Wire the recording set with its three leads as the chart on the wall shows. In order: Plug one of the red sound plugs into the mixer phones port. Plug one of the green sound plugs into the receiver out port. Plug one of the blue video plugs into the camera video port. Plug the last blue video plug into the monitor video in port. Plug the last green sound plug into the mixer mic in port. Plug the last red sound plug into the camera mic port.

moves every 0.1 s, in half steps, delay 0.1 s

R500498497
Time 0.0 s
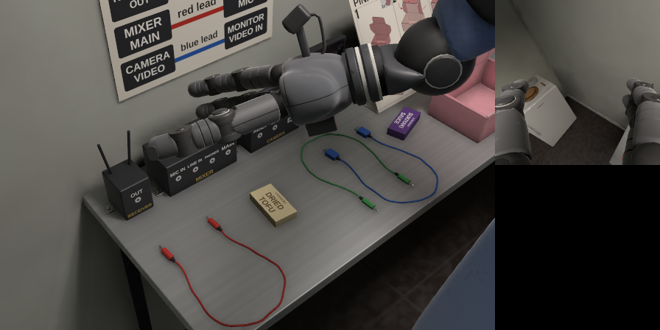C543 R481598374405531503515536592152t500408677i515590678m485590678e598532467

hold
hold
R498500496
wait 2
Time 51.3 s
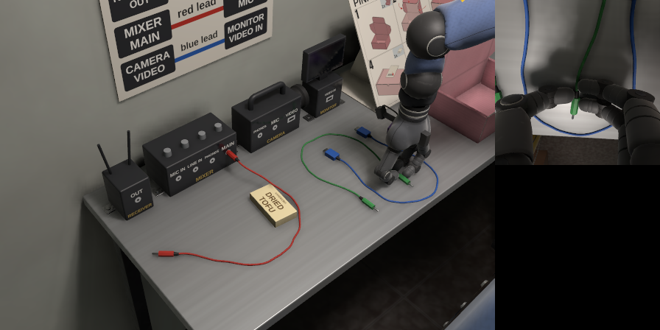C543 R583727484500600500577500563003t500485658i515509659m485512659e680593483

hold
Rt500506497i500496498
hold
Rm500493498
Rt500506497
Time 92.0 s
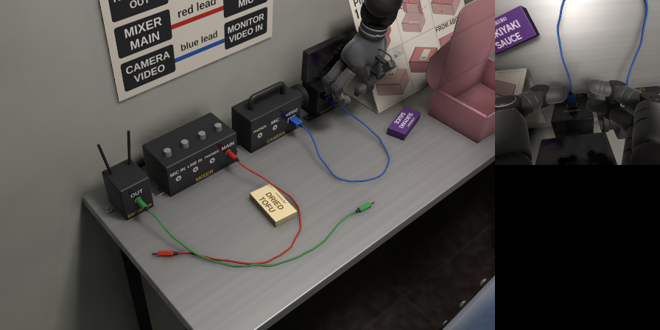C543 R559702526484598510413490451029t500473658i515525659m485525660e668584486

R497484421534538539500t500503500i500497500m500498500e610542466
R497486418534540539500t500503499i500497499m500497499e587540470
R496488416530542535500t500498502i500501501m500501501
R495494412523544531500t500500501i500499500m500499500e494514505
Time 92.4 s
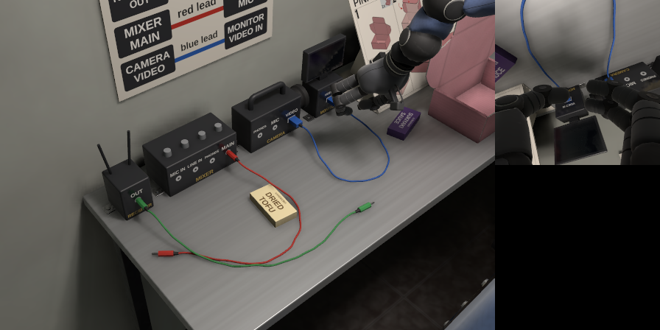C543 R558698510466585541407476473022t500477657i515522659m485522659e689590479

R493498416515542525500t500499501i500501501m500501501e453492520
R493502428505538517500e423482528
R492506439498534510500e398476532
R494508440494532508500e380470530
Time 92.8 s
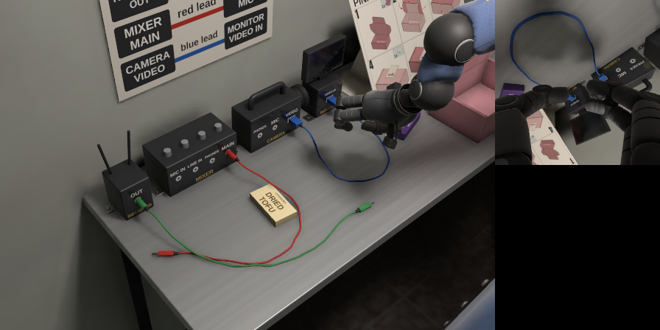C543 R557698494468575558408461499023t500476658i515522660m485522660e680589483

R494512438487536504500e372462527
R494514435479538501500e372458518
R494516432470540498500e382450506
R492520430461542496500e410442494
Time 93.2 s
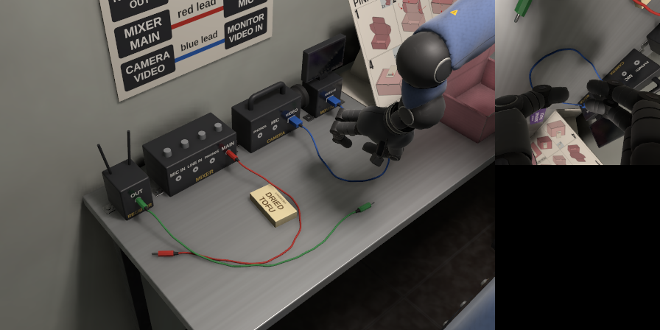C543 R557701481479580555413458527024t500476658i515522660m485522660e654581488

R492524430452542493500e455466496
R492526433446540493500e492500500
R495528436448538494500
R494526440451536494500e528550512
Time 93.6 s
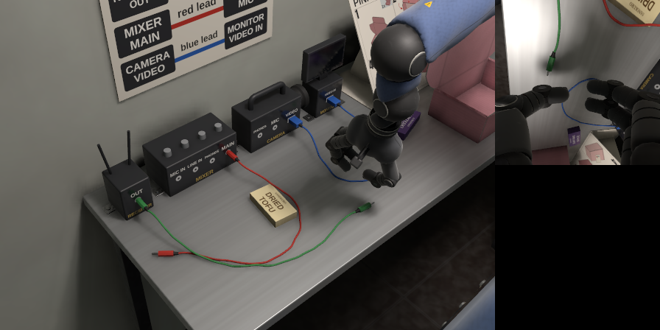C543 R555707466494595530426476563024t500476658i515522660m485523660e641573488

R495522447455530496500e531558510
R496518460466524496500
R495510472479516498500
R496504484489506500500
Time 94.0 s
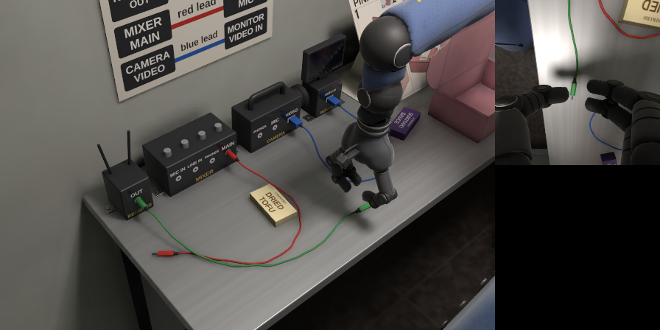C543 R555712456500600503441498581024t500476658i515522660m485522660e644581490

hold
hold
R501520501499502501500
R503542503499504501500
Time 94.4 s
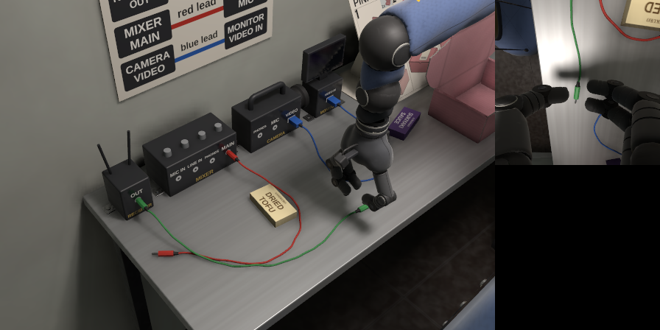C543 R555713455500600500442500581024t500476658i515522660m485523660e646583490

R506552503500504500500
R504550502
R501542499500502500500e503530506
R500530497e500520503
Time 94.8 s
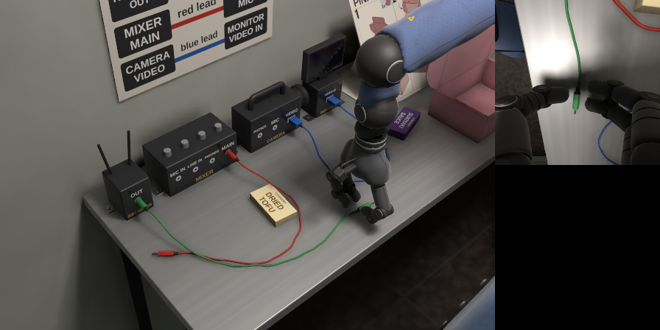C543 R556724456500600499444501583024t500476658i515522660m485522660e646591491

R499514499
R500502497
hold
Rt500499501i500501501
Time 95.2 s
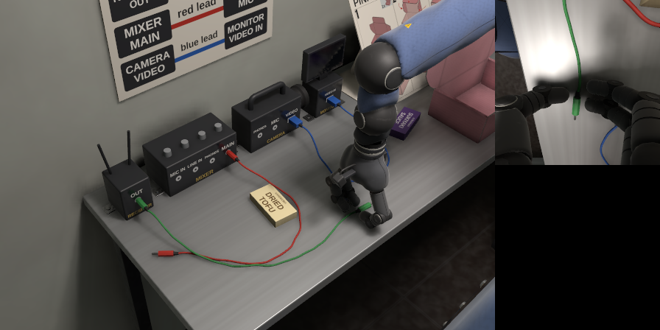C543 R556727456500600499444500583023t500476658i515522659m485522659e645593492

Rt500504501i500497501m500497501
Rt500505501i500496501m500496501
hold
Rt500503501i500496501m500496501
Rt500503501i500496501m500496501
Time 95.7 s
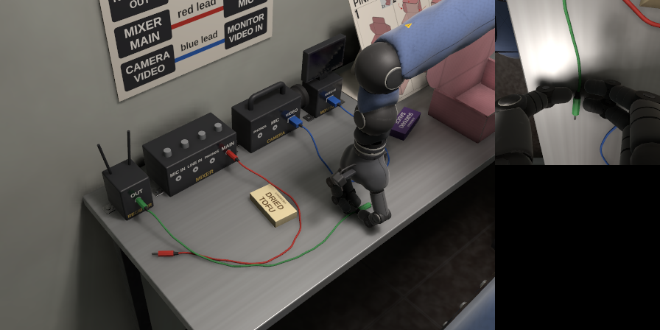C543 R556727456500600499444500583015t500481658i515519660m485519659e645593492

Ri500496501m500496501
Rt500503500i500495500m500496500
Rt500503500i500495500m500496500
Rt500503500i500495500m500496500
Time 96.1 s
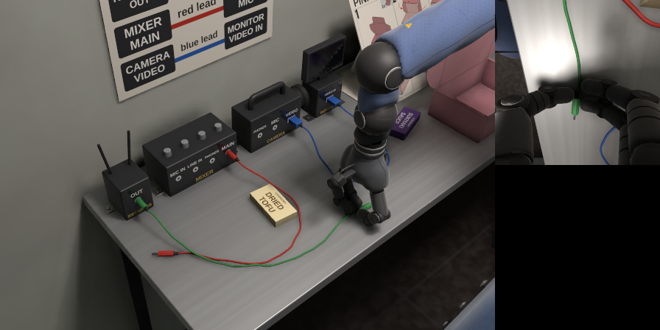C543 R556727456500600499444501583007t500484658i515513660m485514659e645593492

Rt500498501i500496501m500501501
Rt500498500i500496500
Ri500495500
Ri500495500
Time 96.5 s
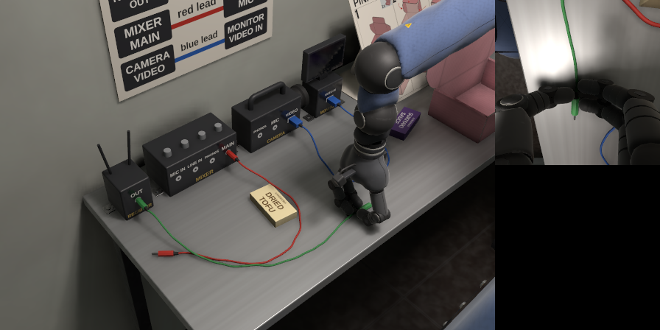C543 R556727456500600499444500583005t500484658i515509660m485513659e645593492

hold
Ri500496501
Rt500502500i500499500m500499501
Rt500506498i500497498m500497499
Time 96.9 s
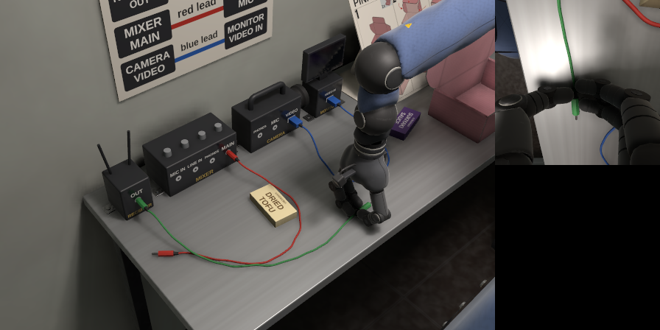C543 R556727456500600499445500583004t500483658i515505660m485513659e645593492

Rt500509496i500495497m500494498
Rt500509496
Rm500494498
Ri500494497
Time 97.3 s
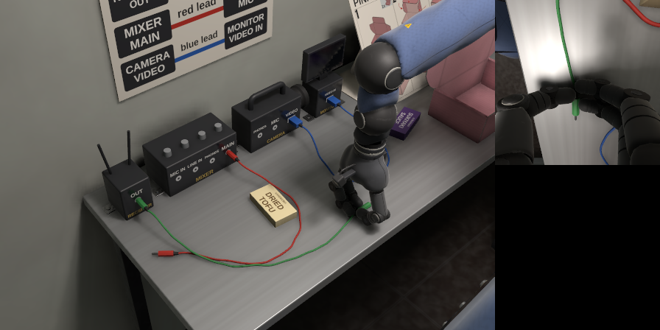C543 R556727456500600499444500583000t500486657i515505659m485512659e645593492

hold
Rm500493498
R500498497
R500484497
R500468497
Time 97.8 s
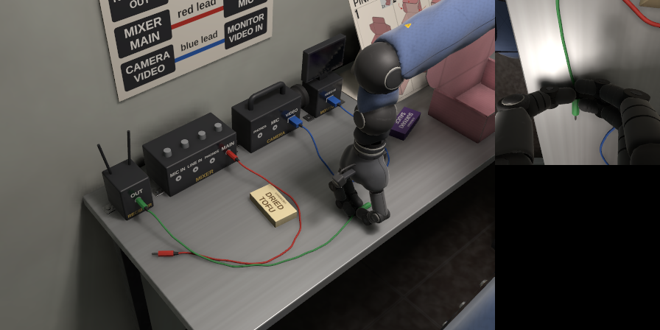C543 R556727456500600499444501583000t500486658i515505659m485512659e645593492

R500458497t500505498i500496498m500495498
R500460497t500503499i500497499m500497499
R500474497
hold
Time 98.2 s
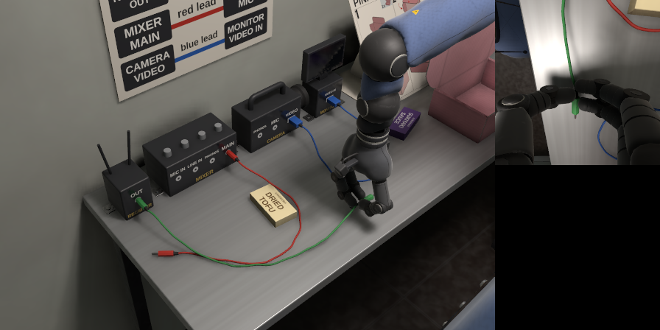C543 R556719456500600499445500583001t500486658i515505660m485512660e647589491

hold
hold
R489488500510494505500e496488498
R477476505520486509500
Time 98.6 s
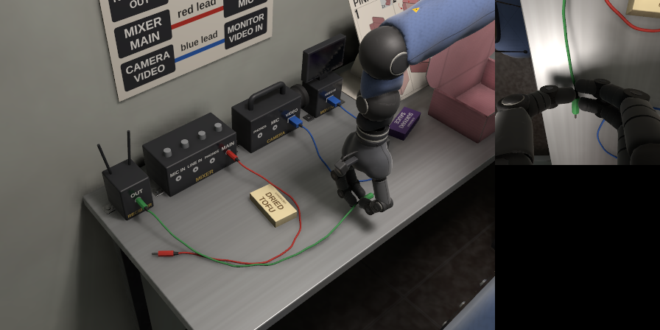C543 R556719456500600500444500583001t500486658i515506660m485512660e647589491

R463462510529476514500
R453454514538470517500
R446448518545466521500
R440448518547464521500e477480499
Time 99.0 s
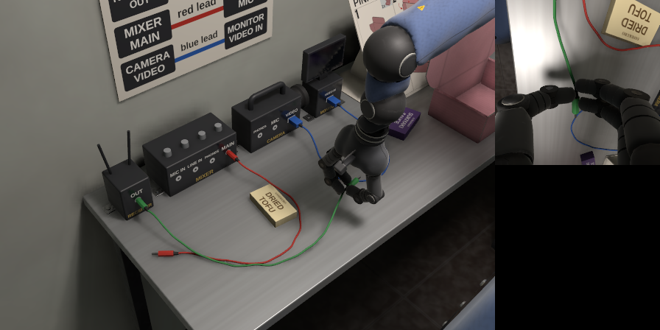C543 R547711460487597522431475568001t500486658i515506660m485512660e642583490

R431450518546460520500e475488499
R419454516543454517500e486504502
R403466511535448508500e484516504
R389476505527444497500e479522506
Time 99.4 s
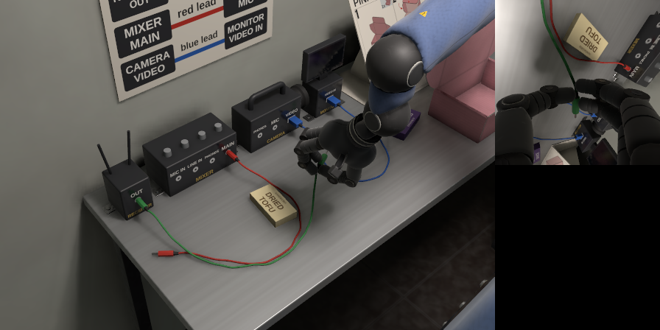C543 R530700465464583543419450531001t500486658i515506660m485512660e636579490

R378492499515444484500e455516504
R377504492504448475500e431506499
R380514486497450470500e412502494
R390520485494454467500e403502490
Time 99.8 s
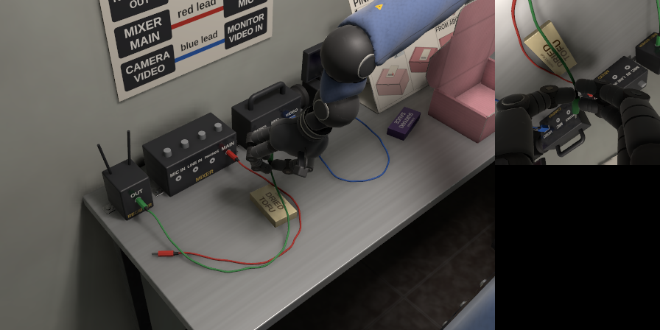C543 R505700465461586534408461492001t500486658i515506660m485512660e622580490

R403522487493458469500e397504484
R413526486491460470500e400508481
R425528488491464473500e403512478
R434532488491468473500e403516476
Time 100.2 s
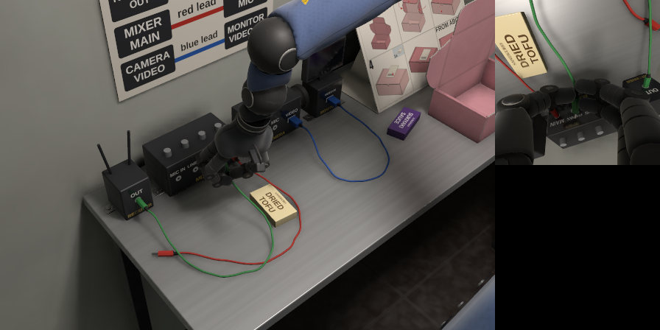C543 R485706462475595518408483465001t500486658i515506660m485512660e599580486

R442534488492470474500e406518473
R447534487491472476500e408520469
R454530489492476480500e415518467
R464522490495482483500
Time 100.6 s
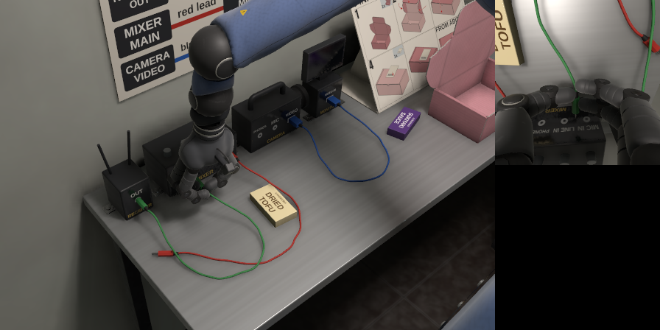C543 R473714460491599507416496446001t500486658i515506660m485512660e578583480

R480512494497490491500
hold
hold
hold
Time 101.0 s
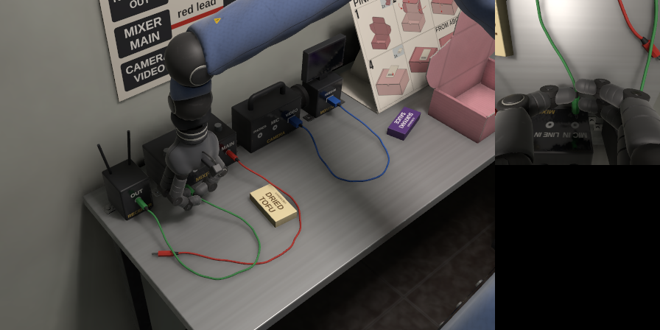C543 R469717459496600505419500441001t500486658i515506660m485512660e568584476

R494490503
R488484508500502497500
R490486507
R494496503
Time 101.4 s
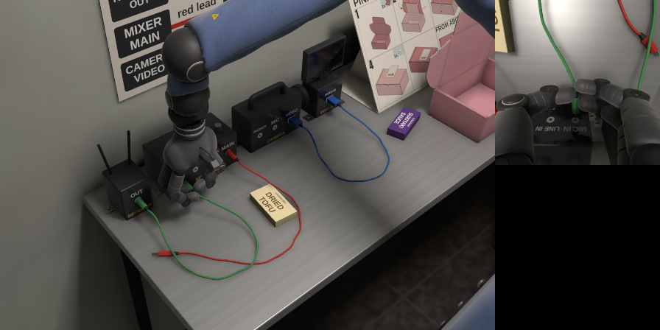C543 R468715460497600504419500441001t500486658i515506660m485512660e568584476

R497502503
R497504503
R496504504
R496504504
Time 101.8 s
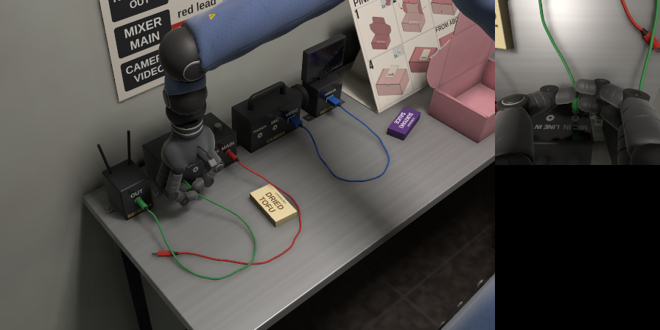C543 R467716461497600504419500442001t500486658i515506660m485512660e567584475

R496500501
R496498501
hold
R497498500
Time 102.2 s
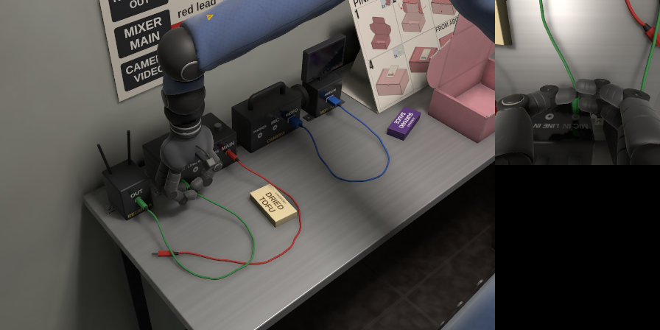C543 R467716463497600505419500442001t500486658i515506661m485512660e566585475

hold
Ri500497498
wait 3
R497496500
R496496504
R493496507
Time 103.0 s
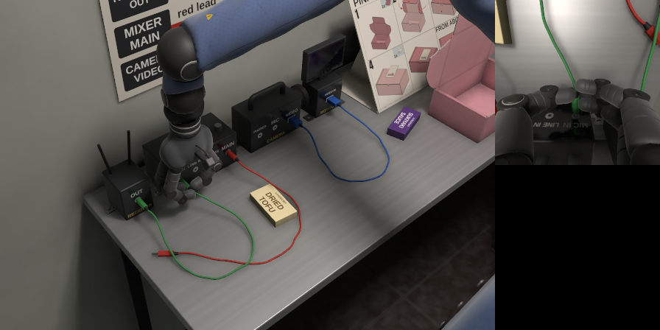C543 R466716463497600505419500442001t500486658i515506661m485512660e566585475

R491498508
R490498510
R490496512
R490496512
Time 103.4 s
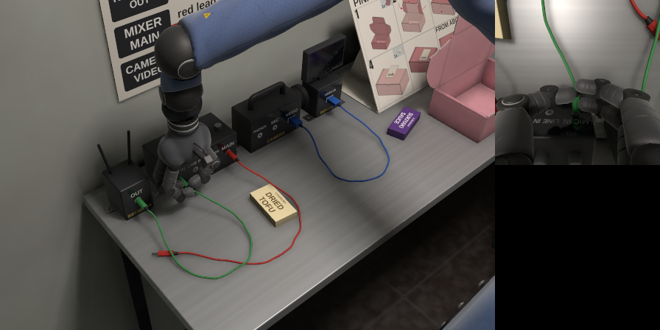C543 R465716464497600505419501442001t500485658i515506661m485512660e565585475

R490498510
hold
Rt500506497i500495497m500495497
hold
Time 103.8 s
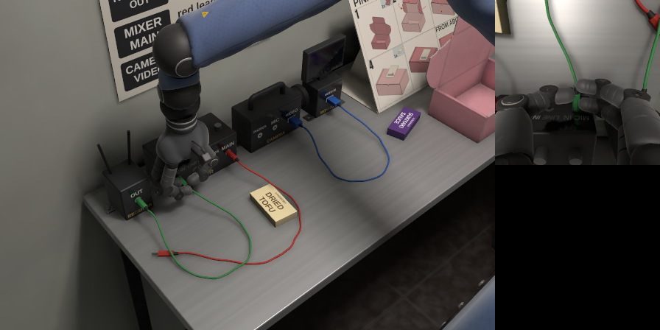C543 R464716466497600505419500442002t500485659i515507661m485513660e565585475

hold
R499498499t500507496i500493496m500494497
R500498494
hold
R502498496t500508496i500493496m500493497
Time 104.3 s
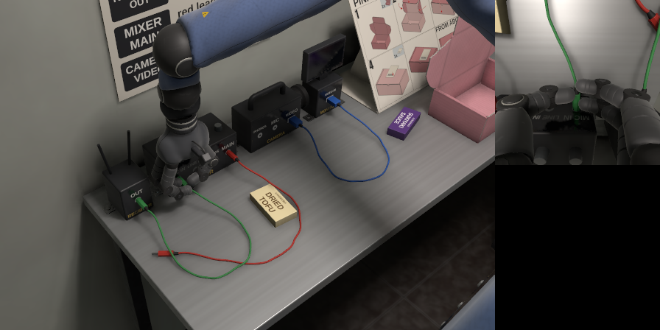C543 R464716466497600505419500442002t500485659i515506661m485513660e565585475

Rt500509495i500492495m500492496
hold
Rt500509495
Rt500505497i500498497m500496497
R500498497t500497500i500509499m500504499
Rt500491502i500511499m500509500
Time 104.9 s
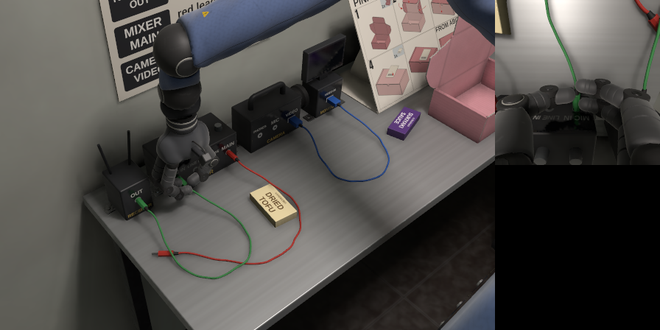C543 R465716466497600505419500442002t500485659i515507661m485513660e565585475

Rt500490502i500515500m500510500
Rt500493500
Rm500503500
Ri500502500
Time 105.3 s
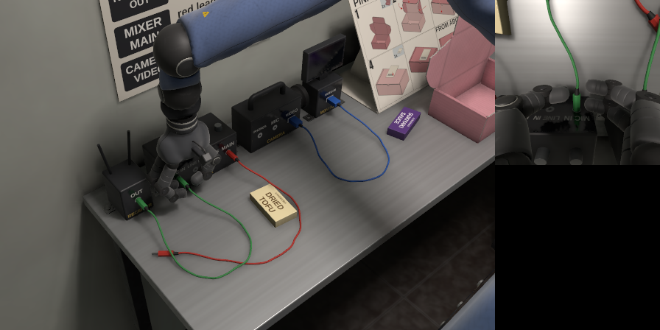C543 R465716466497600505419500442023t500476659i515522660m485522660e565585475

hold
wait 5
R503478492
R509456483e514472500
R522440471503496503500e523456501
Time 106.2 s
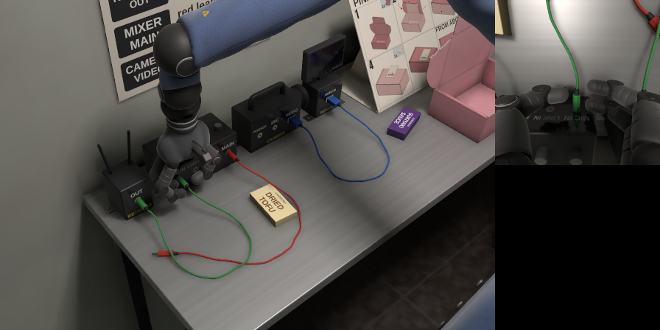C543 R465715465497600505419500442025t500476659i515523660m485523660e566584475

R535438456505492506500
R553454442515478516500
R564478434526462525500
R570494432529454528500e573476522
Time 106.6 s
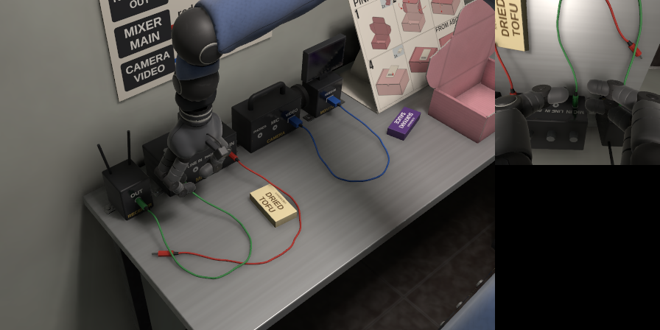C543 R472703457490599510424499435024t500476659i515523660m485523660e575574477

R570504429526450525500e566488521
R570514429517446512500e553502519
R570524432507442496500e543508517
R562530437499444479500
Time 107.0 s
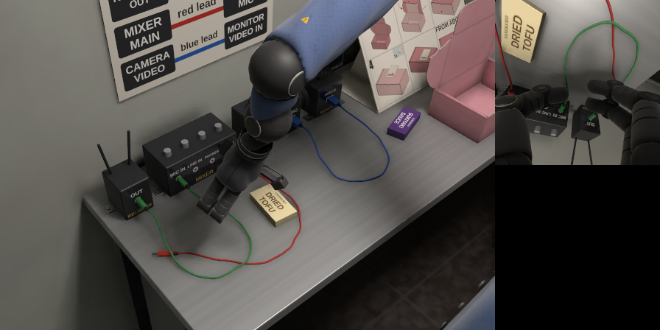C543 R487704442468593521453504412024t500476659i515523660m485523660e589570480

R556534442493450466500
R549534446487454460500
R543530455487460460500e455502484
R531524466491470467500
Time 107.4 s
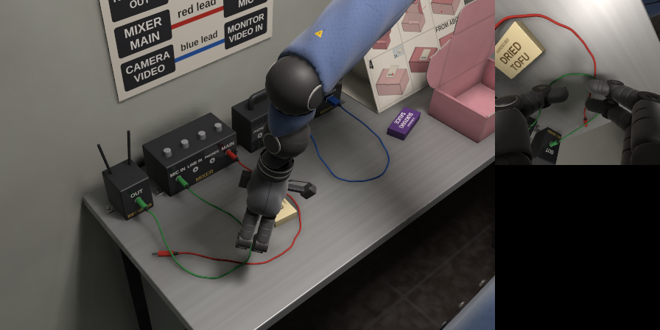C543 R500712429482598507491505401024t500476659i515523660m485523660e587571480

R521516475494478476500
R510508485
R503500494
R500498497499500499500
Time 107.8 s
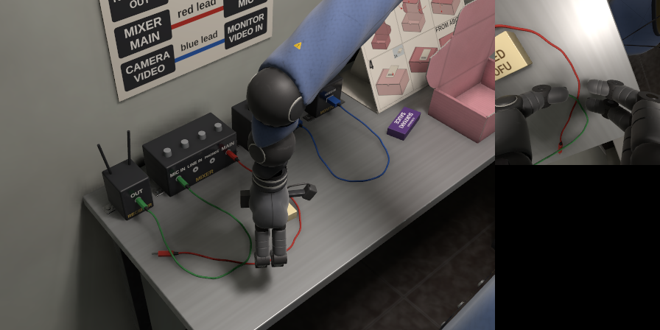C543 R506716424499600500509501400024t500476659i515523660m485523660e579571477

hold
hold
hold
hold
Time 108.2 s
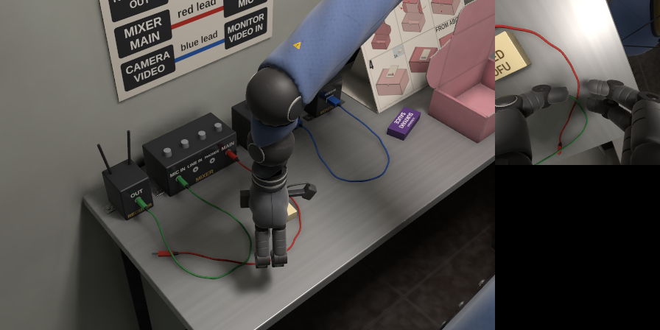C543 R506716424499600500509500400024t500476659i515523660m485523660e579571477

R500514497501500499500
R500532497
R499540499
R499540499e490530504
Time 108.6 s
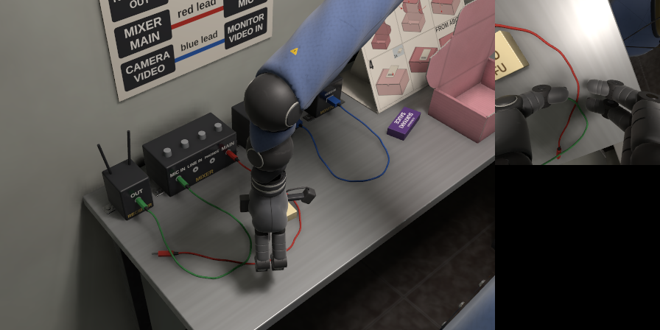C543 R506719424500600500509500400024t500476659i515523660m485523660e577573477

R499534499
R500522497
R500510497
hold
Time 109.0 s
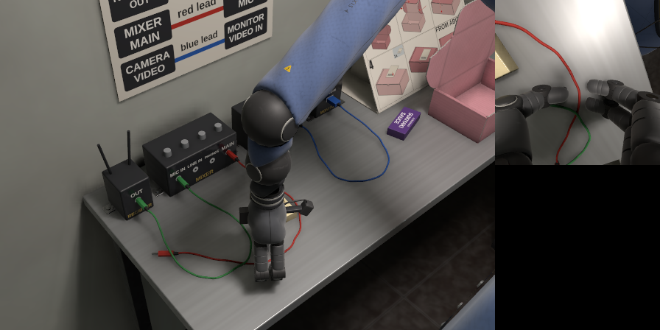C543 R505727424500600500509500400024t500476658i515523660m485523660e575578478

hold
Rt500505500i500496500m500495500
hold
Ri500496500
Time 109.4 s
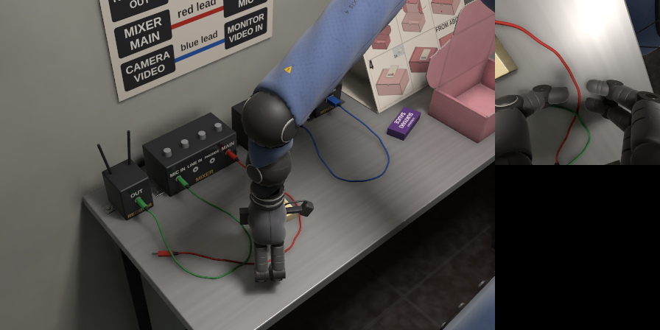C543 R505727424500600500509500400020t500478658i515521659m485520660e575579478

Rt500503501i500496501m500496501
Ri500496501m500496501
Rt500502501i500496501m500496501
Rt500503500i500496500m500495500
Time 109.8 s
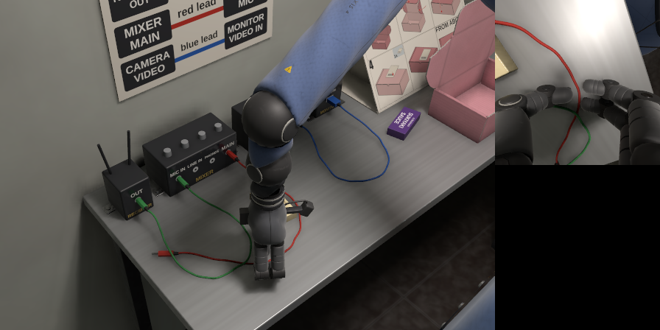C543 R505727424500600500509500400011t500482658i515516660m485515660e575579478

Rt500504500i500495500m500495500
Rm500495500
Rt500503501i500496501m500496501
Rt500503501i500496501m500496501
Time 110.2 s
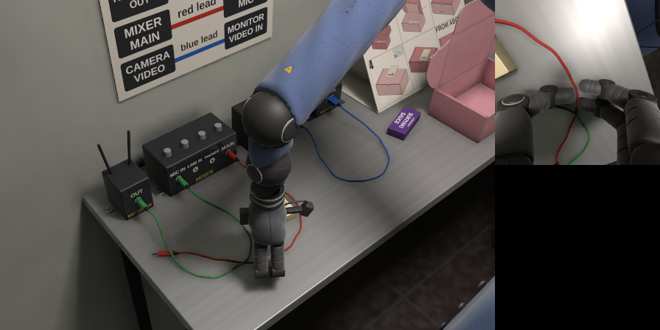C543 R505727424500600500509500400002t500486658i515511659m485510659e575579478

Rt500504501i500496501m500496501
Rt500504500i500496500m500495500
Rt500504500i500495500m500495500
Rt500504500
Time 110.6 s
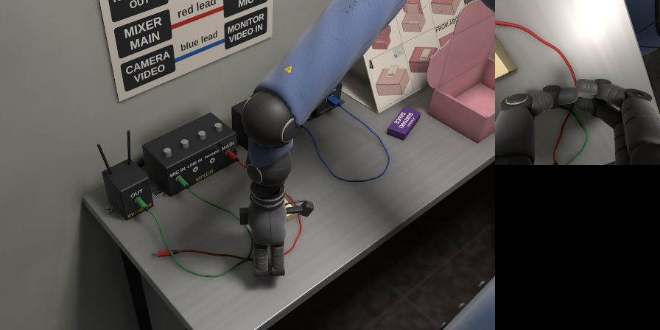C543 R505727424500600500509500400000t500490658i515507660m485506660e575579478

Rt500499500i500501500m500499500
Rt500502499i500499499m500498499
Rt500504497i500497498m500496498
Rt500505497i500496498m500495498
hold
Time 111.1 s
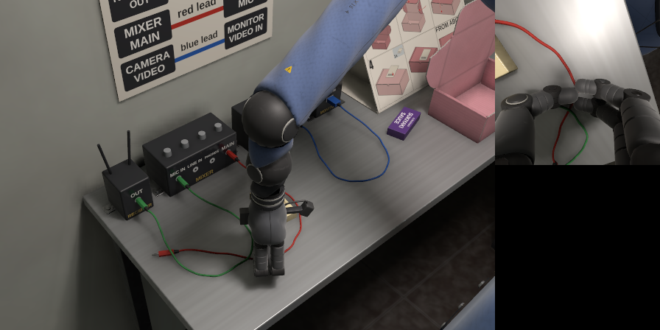C543 R505727424500600500509500400000t500490658i515505660m485505660e575579478

hold
Rt500505498
hold
hold
